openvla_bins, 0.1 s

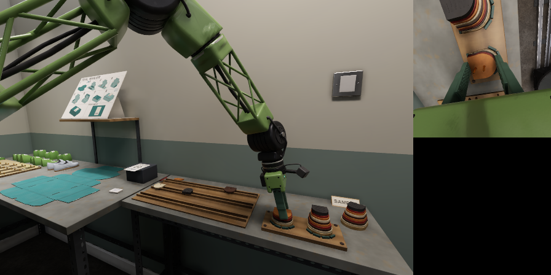R 240 233 572, 24 97 3, -42 14 -90, 51. Base. Camera 357, -2 -99 -14

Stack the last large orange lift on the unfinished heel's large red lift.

128 128 128 128 128 128 101 128 128 128
